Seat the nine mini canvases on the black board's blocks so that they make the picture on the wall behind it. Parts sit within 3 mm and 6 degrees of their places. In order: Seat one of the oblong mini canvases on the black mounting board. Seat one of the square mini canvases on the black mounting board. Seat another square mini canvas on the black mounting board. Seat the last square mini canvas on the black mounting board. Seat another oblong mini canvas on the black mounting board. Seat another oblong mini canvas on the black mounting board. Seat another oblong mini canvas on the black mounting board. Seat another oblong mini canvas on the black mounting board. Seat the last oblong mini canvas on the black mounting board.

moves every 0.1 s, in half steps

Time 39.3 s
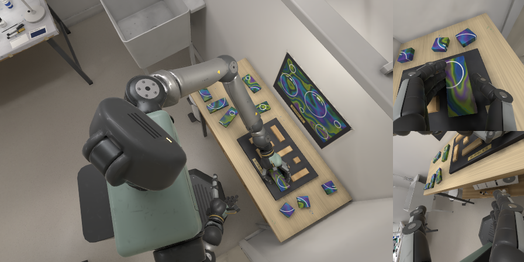C571 R509781276524553582550565443126t500425645i523574647m500574647r477574647e433718176 L574796286538563432408530476050t500535645i523468646m500467647r477465647e512695374

Lr500501500
L498496499
L498482499
L499468496500498500500t500502499i500498500m500498500r500499499
L503460473498494499500t500503499i500497500m500497500r500498499
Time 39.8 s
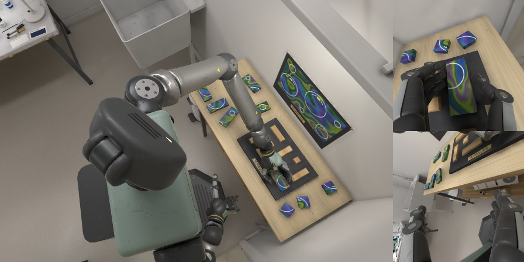C571 R509781276524553582550566443126t500425645i523574647m500574647r477574647e433718176 L574792286539563433408530475052t500536645i523466646m500466646r477466647e512693376

L507462449494488498500t500502500r500498500
L509472425491480497500e510520472
L511484408491476497500e512538453
L511498402491474495500e506554439
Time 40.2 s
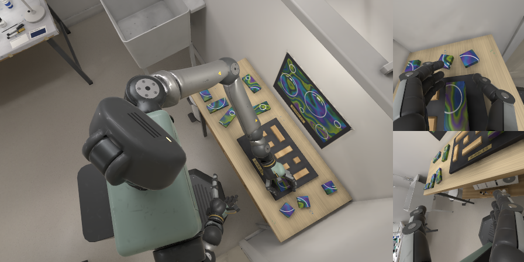C571 R509781276524553582550565443126t500425645i523574647m500574647r477574647e433718176 L576786271548559435412530462056t500538645i523464646m500464646r477464647e513697370

L513510407490474492500e501562429
L510516421492478493500e496556431
L506518439493484495500e496546439
L502514463495490496500
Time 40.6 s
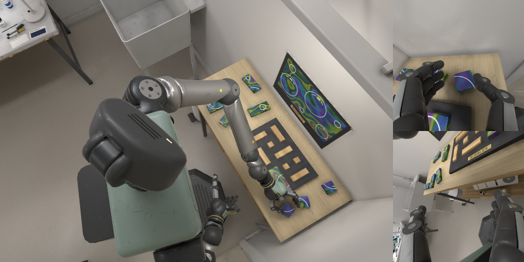C571 R509781276524553582550566443126t500425645i523574647m500574647r477574647e433718176 L579790254560553440421530447056t500538645i523464646m500464646r477464647e513708356

L501508479499494497500
L500502487499496497500
hold
L499500497
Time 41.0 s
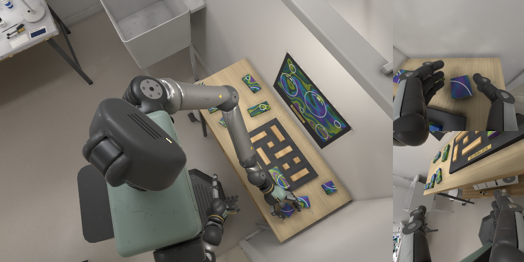C571 R509781276524553582550566443126t500425645i523574647m500574647r477574647e433718176 L580791251563551441423530444056t500538645i523464646m500464646r477464647e512711352

hold
hold
hold
L499512502500498500500
L501528504t500498500i500501500m500502500r500502500
